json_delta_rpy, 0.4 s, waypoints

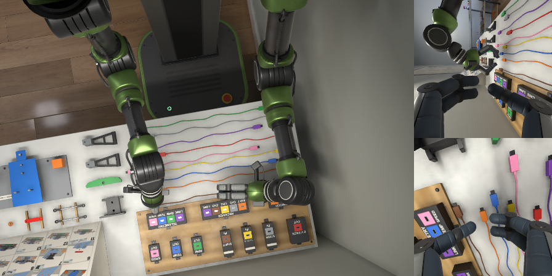R 495 -180 36, 0 0 -100, -98 18 0, 21, tips 0 -19 129, 12 18 131, -12 18 131. L 525 3 153, -15 -96 -25, 9 24 -97, 14, tips 0 16 129, 12 -15 130, -12 -15 130. Base. Camera 461 -22 1401, -7 2 -100, 18 98 0

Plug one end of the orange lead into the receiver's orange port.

{"right": {"position": {"x": 0.1, "y": 2.3, "z": -33.7}, "grip": 0.17, "thumb": {"thumb_x": 0.0, "thumb_y": -0.5, "thumb_z": 0.0}, "index": {"index_x": 0.0, "index_y": 0.5, "index_z": 0.3}, "middle": {"middle_x": 0.0, "middle_y": 0.5, "middle_z": 0.3}}, "left": {"position": {"x": -0.1, "y": 0.0, "z": 0.0}, "thumb": {"thumb_x": 0.0, "thumb_y": 0.3, "thumb_z": 0.3}, "index": {"index_x": 0.0, "index_y": -0.6, "index_z": 0.2}, "middle": {"middle_x": 0.0, "middle_y": -0.6, "middle_z": 0.2}}, "base": {"forward": 0.2, "left": 0.1, "turn_left": 0.0}}
